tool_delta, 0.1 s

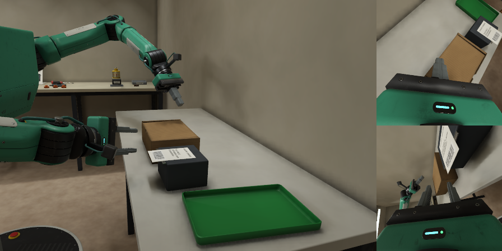R -143 225 633, 56 25 79, -1 96 -29, 41. L -26 178 939, 50 73 -47, -70 1 -72, 0. Base. Camera 1156, 1 27 96, 100 -3 0

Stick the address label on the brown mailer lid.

R517513491500509516495 L499509498495494506500 B500500500
